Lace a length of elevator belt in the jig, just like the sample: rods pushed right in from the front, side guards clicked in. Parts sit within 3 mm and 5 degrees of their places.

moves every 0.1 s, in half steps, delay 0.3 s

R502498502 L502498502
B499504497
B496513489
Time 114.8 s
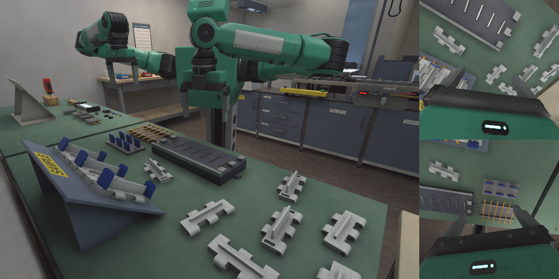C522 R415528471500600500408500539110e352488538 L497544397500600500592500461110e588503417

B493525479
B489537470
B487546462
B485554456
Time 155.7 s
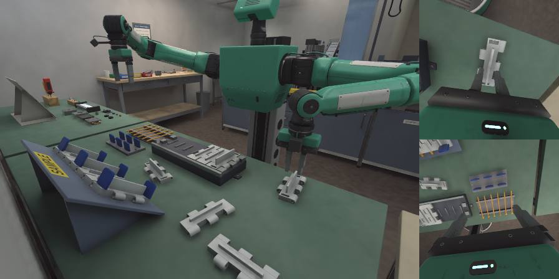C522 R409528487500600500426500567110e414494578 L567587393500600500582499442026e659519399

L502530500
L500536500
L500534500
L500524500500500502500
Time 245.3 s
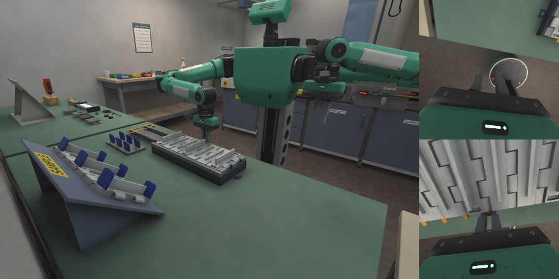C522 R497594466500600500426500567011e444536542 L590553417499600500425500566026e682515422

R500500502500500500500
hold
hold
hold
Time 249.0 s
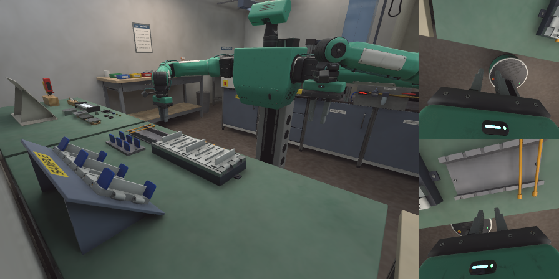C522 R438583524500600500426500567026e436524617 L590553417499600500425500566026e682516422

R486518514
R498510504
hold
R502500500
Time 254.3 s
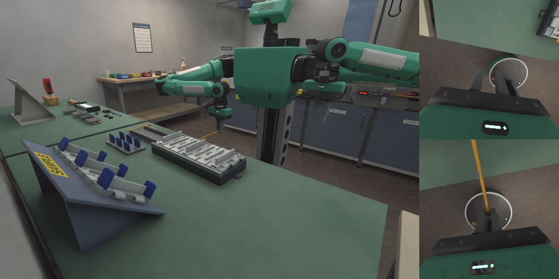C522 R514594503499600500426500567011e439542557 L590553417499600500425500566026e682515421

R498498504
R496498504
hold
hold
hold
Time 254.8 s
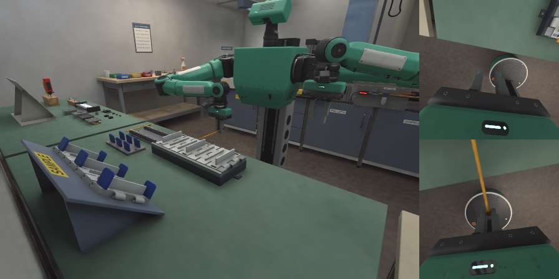C522 R514594503499600500426500567011e439542557 L590553417499600500425500566026e682515422

R494500494
R486502486
R482500482
R478500478
R469498467
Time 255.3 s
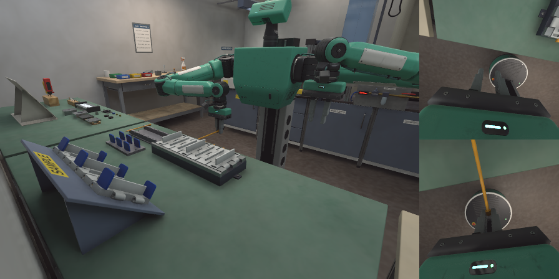C522 R513594502499600500426500567011e439542557 L590553417499600500425500566026e682515422

R459498457
R451498449
R449498445
R445498441
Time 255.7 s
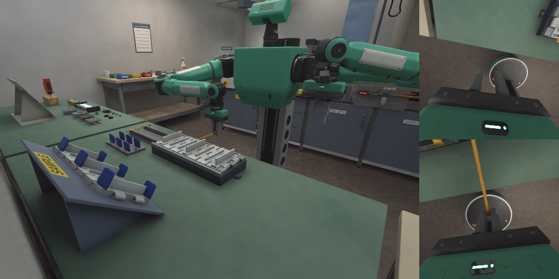C522 R507594495500600500426500567011e438540557 L590553417499600500425500566026e682515422

R445498441
R453498449
R463498461
R474498474
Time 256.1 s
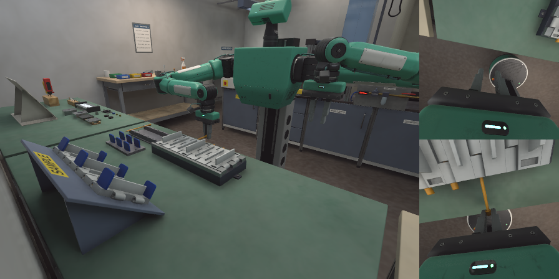C522 R495594483500600500426500567011e439538555 L590553417499600500425500566026e682515422

R484498484
R492498494
hold
hold
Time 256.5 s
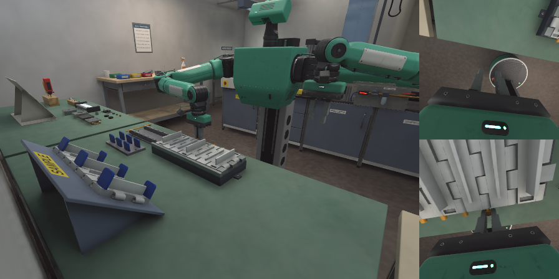C522 R488594474500600500426500567011e439538553 L590553417499600500425500566026e682515422

hold
R500498502
hold
hold
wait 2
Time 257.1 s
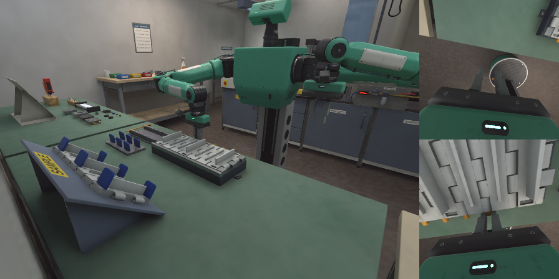C522 R488594474500600500426500567011e439538553 L590553417499600500425500566026e682515422

hold
hold
hold
R500498502500500500515
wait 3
R502496504
R504480508
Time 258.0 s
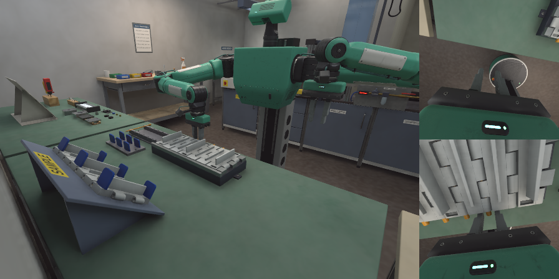C522 R488594474500600500426500567026e439538553 L590553417499600500425500566026e682515422

R504462516498500500500
R499442536
R485436558
R451458571
R423486579
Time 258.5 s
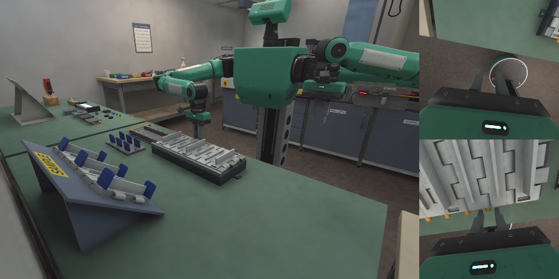C522 R488588476500600499426500567026e437534556 L590553417499600500425500566026e682515422

R408500582
R410502580
R413504578
R411504578502500500500
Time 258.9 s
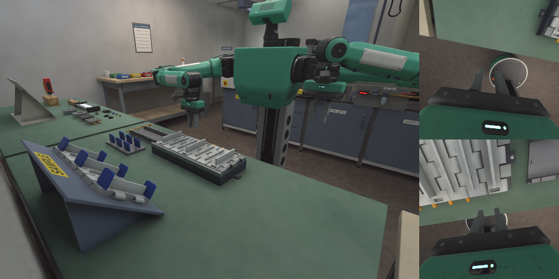C522 R476581492500600499426501567026e432530578 L590553417499600500425500566026e682515422

R409504578
R409504578
R411504576
R409504578e520484584
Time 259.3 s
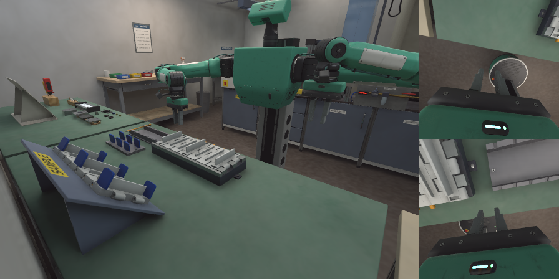C522 R457582509500600499426501567026e433528602 L590553417499600500425500566026e682515422

R411504576e521478572
R411506576
R413510576
R423514569
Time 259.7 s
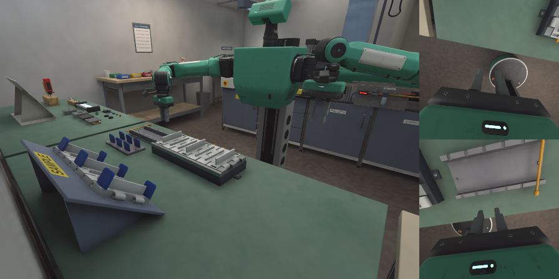C522 R437583526500600499426501567026e437525621 L590553417499600500425500566026e682515422

R445520549
R470522525
R490516510
R498508502500502502500
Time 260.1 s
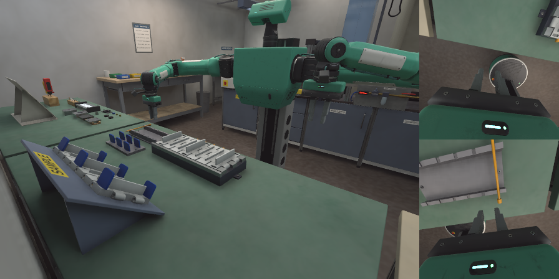C522 R419586541500600499426501567026e442524632 L590553417499600500425500566026e682516421

R502502500
hold
hold
hold
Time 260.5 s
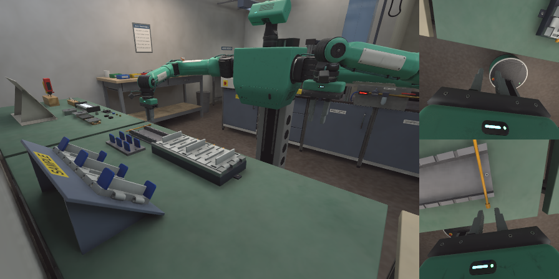C522 R416590543500600499426500568026e442524632 L590553417500600500425500566026e682516421

hold
hold
R504498500
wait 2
R502500500
R502514500
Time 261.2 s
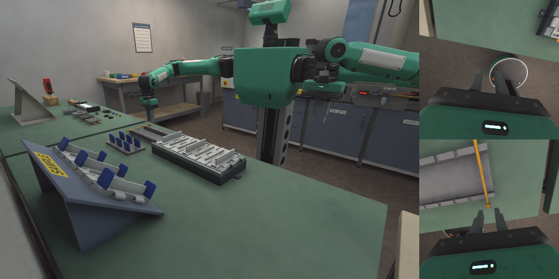C522 R417590543500600499426500568026e442524632 L590553417500600500425500566026e682516421

R500528500
R500534500
R500532500500498500500
R502520502
R502504502500500500500
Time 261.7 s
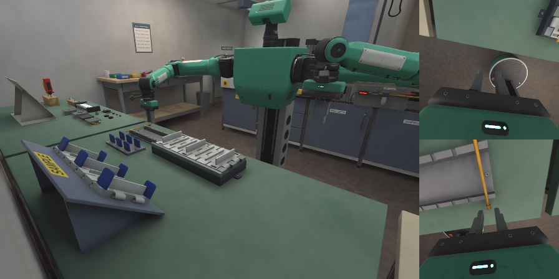C522 R417594543500600499426500568026e442525632 L590553417500600500425500566026e682516421

R502498502
R500498500500500500474
hold
hold
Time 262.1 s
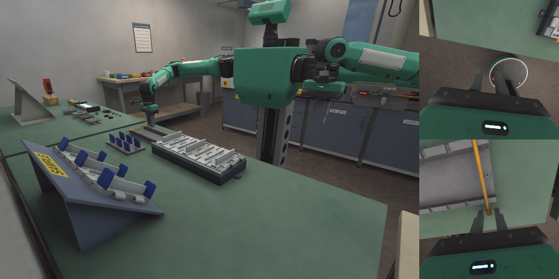C522 R417598543500600500426500567026e442526631 L590553417500600500425500566026e682516421

R502498502
hold
hold
hold
R504478500
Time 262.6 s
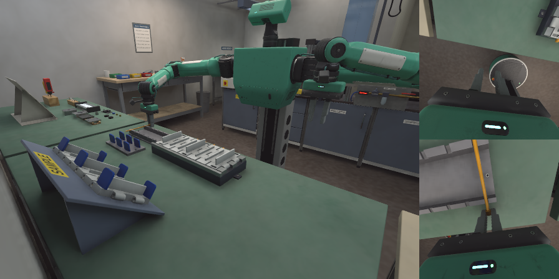C522 R417598543500600500426500567011e442526631 L590553417500600500425500566026e682516421

R514462500
R554464501
R598476502
R620488500
R624496500
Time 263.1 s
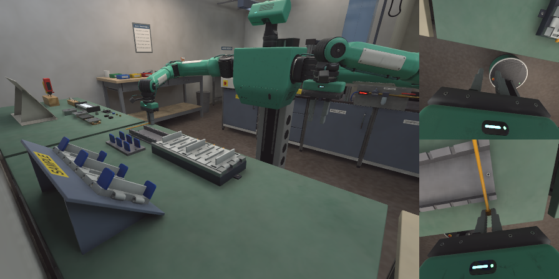C522 R419593543500600500426500567011e443525633 L590553417500600500425500566026e682516421

R626500500
R628500500e492500482
R626500492e485510466
R622500482500502498500e477522444
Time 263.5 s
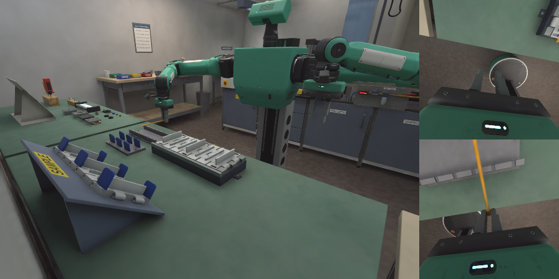C522 R444591542499600500426500567011e443525635 L590553417500600500425500566026e682516421

R619504466e468530409
R613504448
R603504434
R595506424
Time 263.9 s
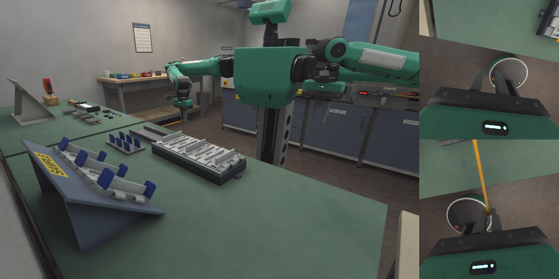C522 R471591539499600500427500568011e438529622 L590553417500600500425500566026e682515421

R592508418
R583506422
R561504439
R539502459e511508426
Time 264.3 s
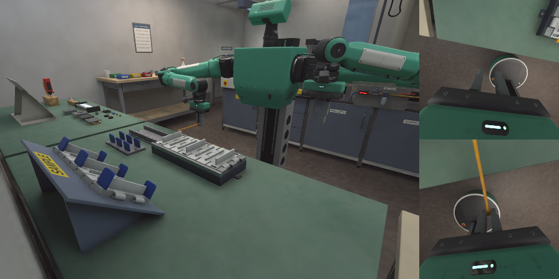C522 R493593523500600500427500568011e433539589 L590553417500600500425500566026e682515421

R516500482
hold
hold
hold
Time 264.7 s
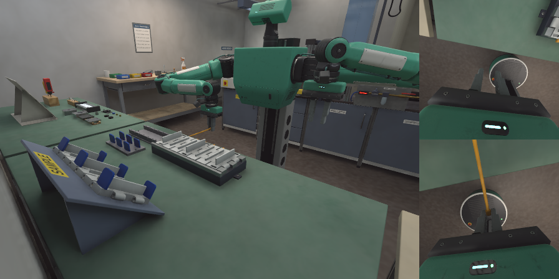C522 R505594511500600500427500568011e435542572 L590553417499600500425500566026e682515421

hold
hold
R500500502
hold
R498500502
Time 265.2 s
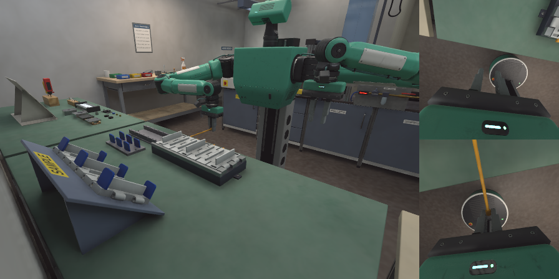C522 R505594511500600500427500568011e435542572 L590553417499600500425500566026e682515422

hold
R500500504
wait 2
R492500494500498500500
R484500486500496502500
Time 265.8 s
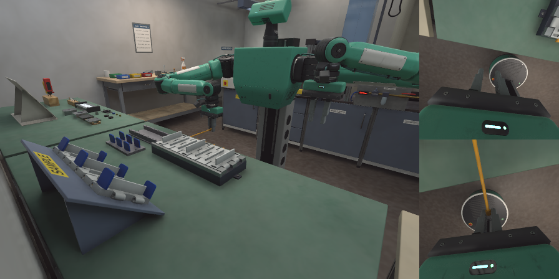C522 R504594511500600500427500568011e435542572 L590553417499600500425500566026e682515422

R480498482
R476498478
R469498467
R459498457
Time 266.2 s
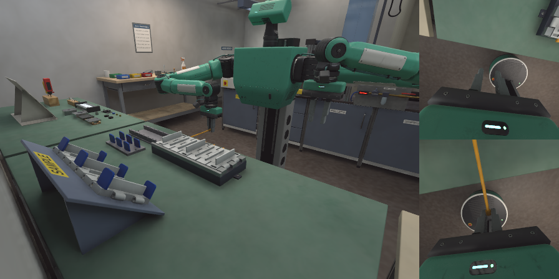C522 R502594509499600500425499567011e435541572 L590553417499600500425500566026e682515422

R453498447
R449498443
R447498441
R447500443
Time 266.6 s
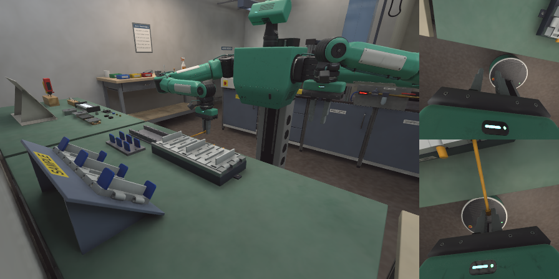C522 R495594500499600500425499567011e435540571 L590553417499600500425500566026e682515422

R455500451
R465498463
R474498476
R484498484
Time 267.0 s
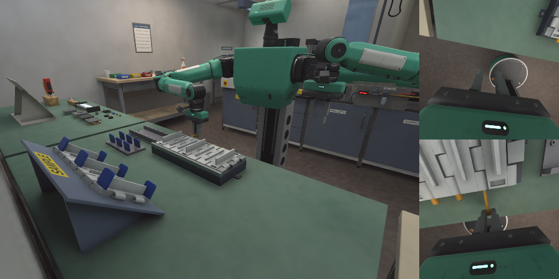C522 R483594488500600501425499567011e436539566 L590553417499600500425500566026e682515422

R492498492
hold
hold
hold
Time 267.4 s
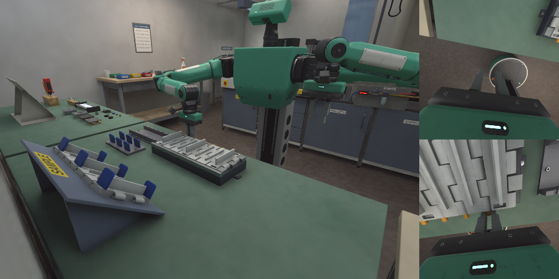C522 R478594483500600500425499567011e436538565 L590553417499600500425500566026e682515422

R500500502
hold
R500500502500500500500
hold
R500498502498500500500
